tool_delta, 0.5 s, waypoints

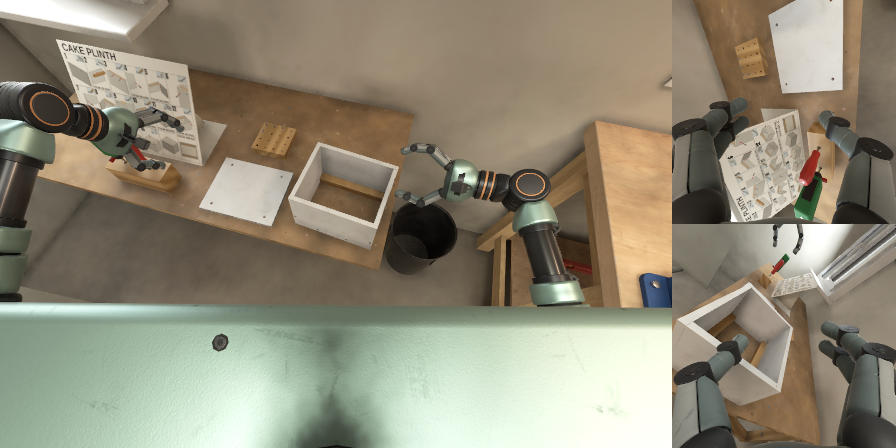R 156 521 371, -91 22 35, 7 -75 66, 80, tips 0 -49 146, 12 48 146, -12 48 146. L -390 505 436, 25 86 44, -44 51 -74, 79, tips 0 49 146, 12 -48 147, -12 -48 147. Base. Camera 773, 0 91 42, 100 0 0

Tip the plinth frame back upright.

R430406497481495472499t500500500i500500500m500500500 L635477644562519498501t500500500i500500500m500500500 B500500500
